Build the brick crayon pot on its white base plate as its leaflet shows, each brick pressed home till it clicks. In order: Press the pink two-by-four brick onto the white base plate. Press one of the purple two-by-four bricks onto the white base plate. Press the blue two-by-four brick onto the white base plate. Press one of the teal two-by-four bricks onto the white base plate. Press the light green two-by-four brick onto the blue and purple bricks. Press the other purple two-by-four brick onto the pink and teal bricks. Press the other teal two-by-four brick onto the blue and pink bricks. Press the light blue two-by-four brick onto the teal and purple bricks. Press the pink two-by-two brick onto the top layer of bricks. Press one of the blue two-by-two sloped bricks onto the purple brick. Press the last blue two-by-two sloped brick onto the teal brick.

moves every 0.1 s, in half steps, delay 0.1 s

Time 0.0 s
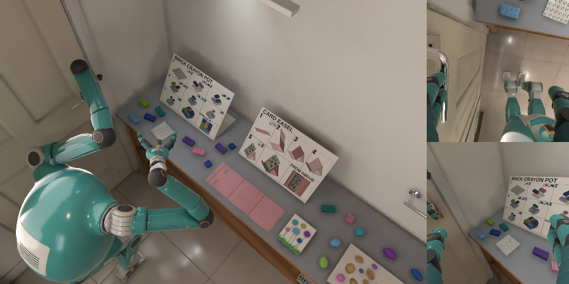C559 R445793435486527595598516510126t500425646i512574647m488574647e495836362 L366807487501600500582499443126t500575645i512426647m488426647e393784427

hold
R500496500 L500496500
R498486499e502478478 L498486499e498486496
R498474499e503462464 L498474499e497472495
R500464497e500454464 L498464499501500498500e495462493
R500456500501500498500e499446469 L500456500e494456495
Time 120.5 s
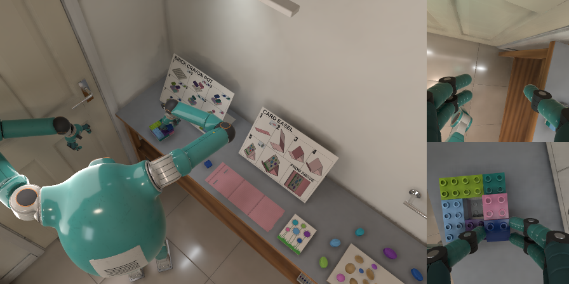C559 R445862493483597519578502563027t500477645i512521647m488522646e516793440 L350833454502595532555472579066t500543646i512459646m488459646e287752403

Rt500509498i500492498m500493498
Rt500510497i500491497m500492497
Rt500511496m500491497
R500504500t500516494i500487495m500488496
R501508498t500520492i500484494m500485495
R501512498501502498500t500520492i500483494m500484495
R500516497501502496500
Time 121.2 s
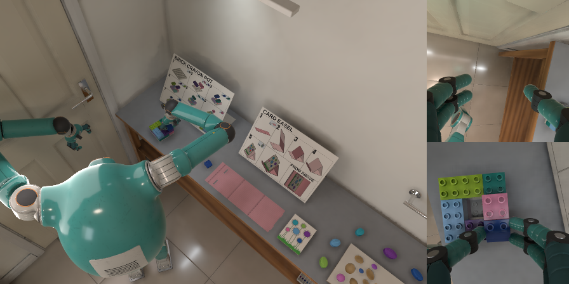C559 R445862493483597519578501563026t500478645i512520646m488521646e516793440 L350833454502595532555472579066t500543646i512459646m488459646e287752403

R500520497
R501518498
R503518497
R503518497500500497500
hold
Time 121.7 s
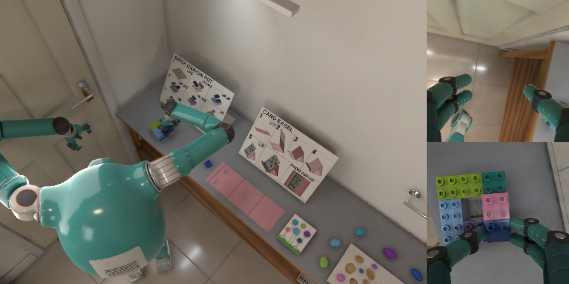C559 R445863493484597520578500563026t500479644i512521646m488522646e516794440 L350833454502595532555472579066t500543646i512459646m488459646e287752403

hold
R501514498t500516495i500486496m500487496
R501508498t500506499i500495499m500495499
R501506498t500499500i500501500m500501500
R501504498t500498500i500502500m500502500
R501502498t500497500i500503500m500503500
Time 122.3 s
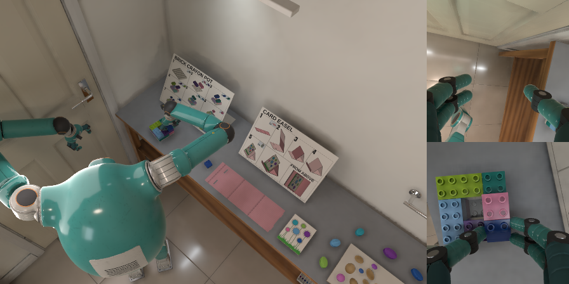C559 R445863493485597520578499563028t500477644i512523647m488523646e516794441 L350833454502595532555472579066t500543646i512459646m488459646e286752403

R500498500t500496500i500504500m500504500
R500480500t500487501i500512500m500511500
R500458500t500482501i500517500m500516500
R500442500
R498440499
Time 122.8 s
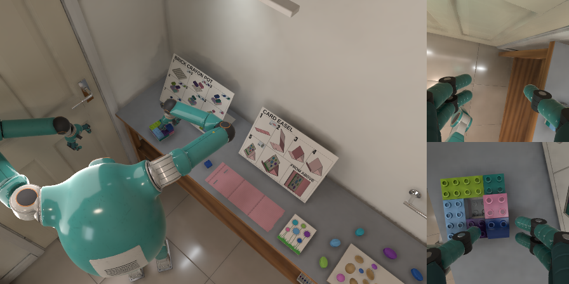C559 R445855493485597520578499563060t500461645i512538647m488538646e517790441 L350833454502595532555472579066t500543646i512459646m488459646e286752403

R498462499
hold
R500500500499500502500
hold
hold
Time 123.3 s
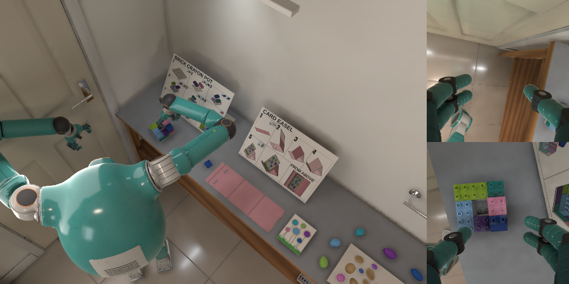C559 R445850493485597520578499563066t500458645i512541647m488541646e517787441 L350833454502595532555472579066t500543646i512459646m488459646e287752403

hold
hold
R500502500
R500504500
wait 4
Re498528496
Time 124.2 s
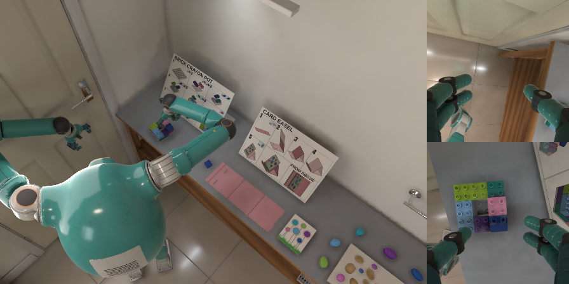C559 R445851493485597520578499563066t500458645i512541647m488541646e517788441 L350833454502595532555472579066t500543646i512459646m488459646e287752403

Re495552491
R498502499e490560490
Re488560490
Re483562489
R498502499e479562488
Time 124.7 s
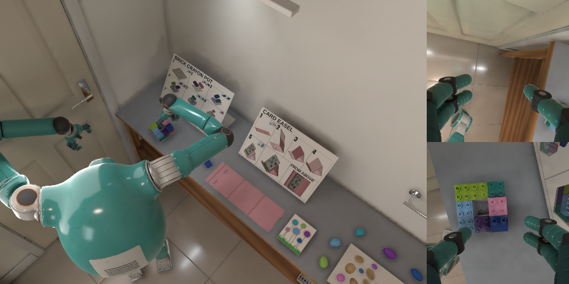C559 R445851493485597520578500562067t500458645i512541647m488541646e514804438 L350833454502595532555472579066t500543646i512459646m488459646e286752403

Re476556488
hold
hold
R501470498503490497500
R505434494507476495500
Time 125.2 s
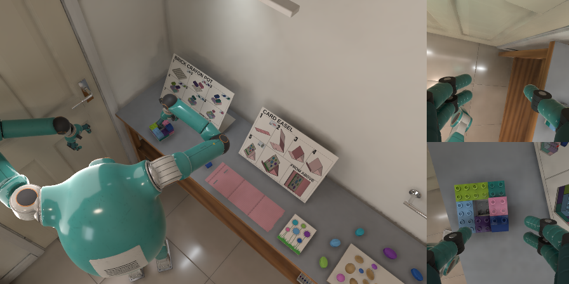C559 R445846493485597521575497566067t500458645i512541647m488541646e512809437 L350833454502595532555472579066t500543646i512459646m488459646e286752403

R519408479511458493500
R539402462514442488500
R559436442517430483500e568438447
R572474430519422479500e575458416
R579502427516420477500e561504402
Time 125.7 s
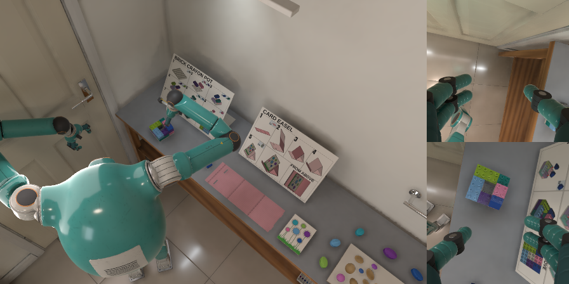C559 R458829481484595526529479593067t500458645i512541647m488541646e527794426 L350833454502595532555472579066t500543646i512459646m488459646e286752403

R581522431514418473500e551520395
R579526440515416468500e543510396
R575524448514410463500
R569520456513406459500
R563520463508404458500
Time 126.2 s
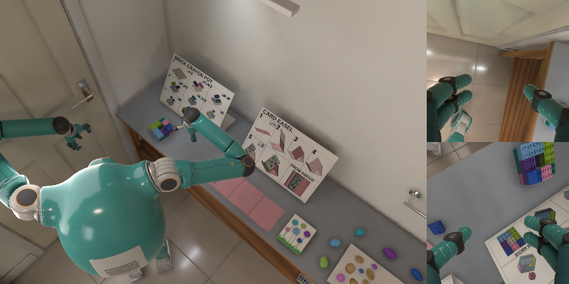C559 R481835464493595529436473572067t500458645i512541647m488541646e537796399 L350833454502595532555472579066t500543646i512459646m488459646e286752403

R556520468505404458500
R553526466503404461500
R553534460502404468500
R550546453503404474500
R549558449502406478500
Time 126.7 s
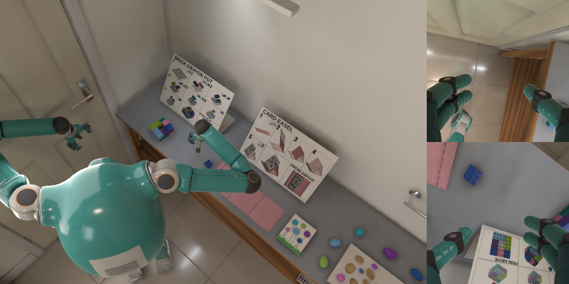C559 R495845452496596528401499490067t500458645i512541647m488541646e540792378 L350833454502595532555472579066t500543646i512459646m488459646e286752403

R540568453501408486500
R533570462503418493500
R520560478504442498500e490514458
R509546489503466500500e491520482
R501524496e495514493
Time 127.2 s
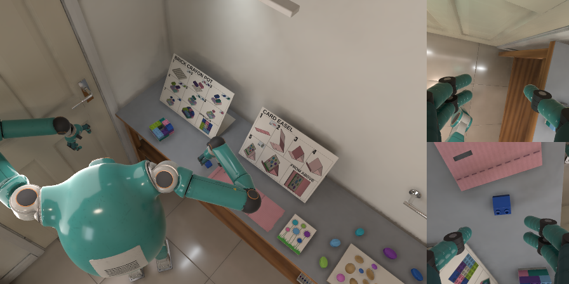C559 R501860445485596525421504439067t500458645i512541647m488541646e538793363 L350833454502595532555472579066t500543646i512459646m488459646e286752403

R500506500500496500500e499504502
hold
hold
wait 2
R500498500
hold
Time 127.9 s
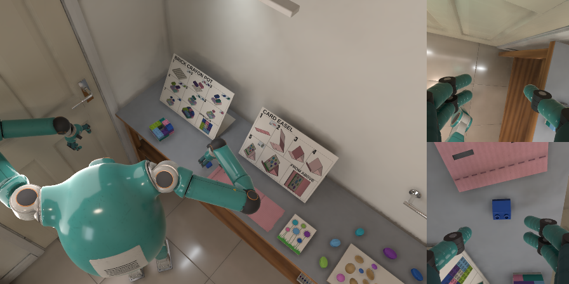C559 R501860445485596525421504438067t500458645i512541647m488541646e538793363 L350833454502595532555472579066t500543646i512459646m488459646e286752403

hold
R496524499t500502500i500498500m500498500
R493548499t500510500i500490500m500490500
R493554499t500512500i500488500m500488500
R496548499t500512500i500488500m500488500
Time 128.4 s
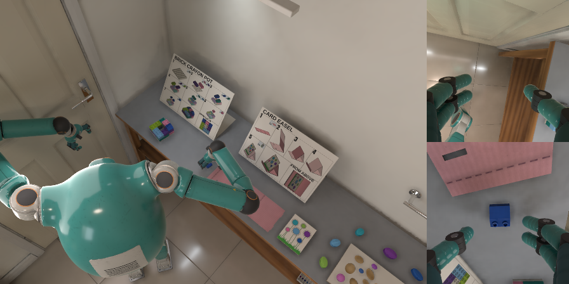C559 R499870445485596525421503438049t500467645i512533647m488532646e537797364 L350833454502595532555472579066t500543646i512459646m488459646e286752403

R498532499t500512500i500488500m500488500
R501514498500498500500t500505500i500496500m500496500
R500504500t500504499i500496499m500497499
R500502500t500503500i500497500m500497500
Rt500504500i500495500m500496500
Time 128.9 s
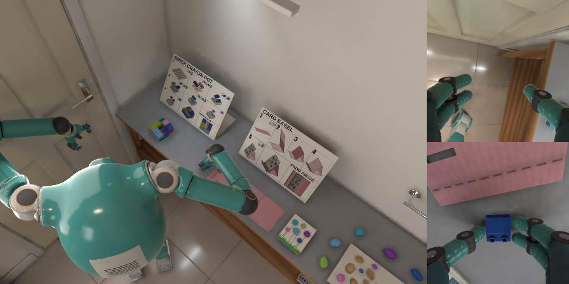C559 R499873445485596525422504438031t500476645i512524646m488524646e537799364 L350833454502595532555472579066t500543646i512459646m488459646e286752403

hold
Rt500501500i500499500m500500501
Rt500505498i500497499m500497499
Rt500509497i500493498m500494498
Rt500511496i500491497m500492497
hold
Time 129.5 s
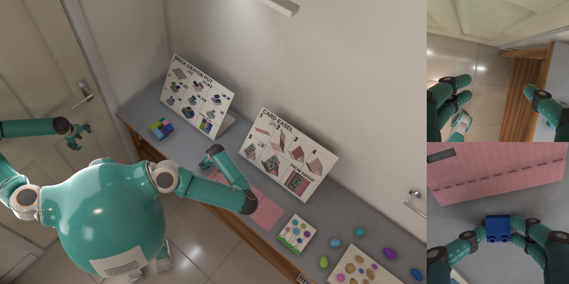C559 R499873445485596525422503438028t500478645i512522647m488522646e537799364 L350833454502595532555472579066t500543646i512459646m488459646e286752403

Rt500511497i500491497m500492498
R500494500500502500500
R497468500498508499500
R493438502496518499500
R480408509492536501500e508484525
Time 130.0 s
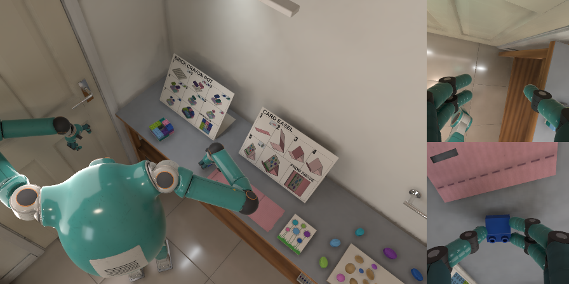C559 R498863445488596524415502447027t500478645i512522646m488522646e538796365 L350833454502595532555472579066t500543646i512459646m488459646e286752403

R462388518489552504500
R446386529491560505500
R434392537491566505500
R426402544492572507500
R420412551494576511500
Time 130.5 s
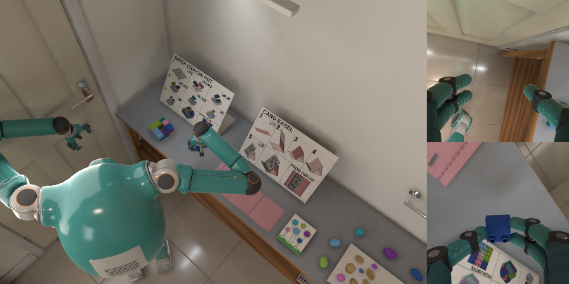C559 R484837453496597522400496498027t500478645i512522646m488522646e540790390 L350833454502595532555472579066t500543646i512459646m488459646e286752403

R418424557496582515500
R421436560499584517500
R443458549500568516500
R465480534501544511500
R476492524500532510500e478436524
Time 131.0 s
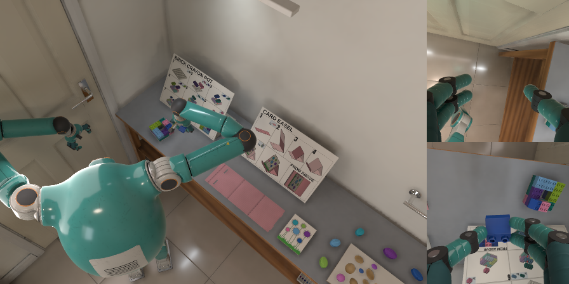C559 R467822467499597522420486558027t500478645i512522646m488522646e533763417 L350833454502595532555472579066t500543646i512459646m488459646e286752403

R481494521501528508500e480458522
R480494522501528508500e487504528
R478492524501528508500e494546536
R477494522499526507500e489560540
R468498533498540509500e474574558
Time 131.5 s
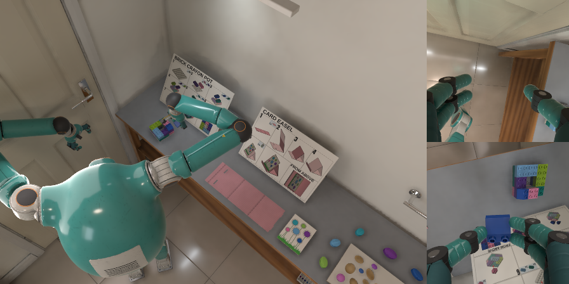C559 R461821473498597523439481577027t500478645i512522646m488522646e529766426 L350833454502595532555472579066t500543646i512459646m488459646e286752403

R453504552496564515500
R440514568495580516500
R435534578490590512500
R432554581482594509500e401554585
R435572581478594502500e393536576
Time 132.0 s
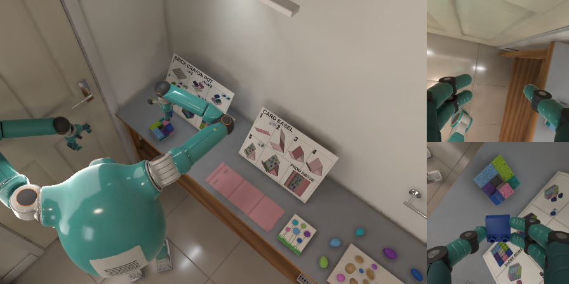C559 R443830494502599511520489597027t500478645i512522646m488522646e509786449 L350833454502595532555472579066t500543646i512459646m488459646e286752403

R444582573477588494500e390528563
R459580554474572487500e399510552
R472574541474558484500e407492543
R481568533477550484500e414492534
R491558521481536485500e427506521
